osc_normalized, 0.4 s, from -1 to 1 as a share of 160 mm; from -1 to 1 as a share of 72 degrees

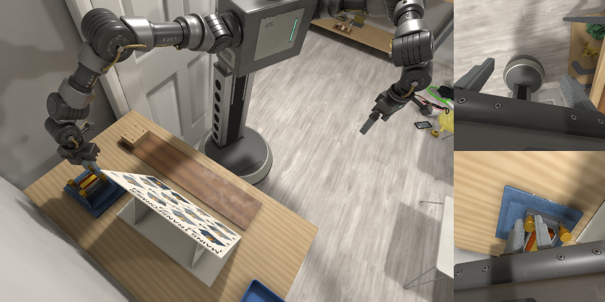R 148 -825 96, 0 0 -100, 60 80 0, 19. L 611 70 279, 0 0 -100, 0 -100 0, 110. Base. Camera 785 -710 901, -45 36 -82, 54 84 7

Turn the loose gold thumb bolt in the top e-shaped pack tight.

[0.002, 0.001, 0.000, 0.000, 0.000, 0.000, 0.45, 0.000, 0.000, 0.000, 0.000, 0.000, 0.000, -1.00, 0.000, 0.000, 0.000]
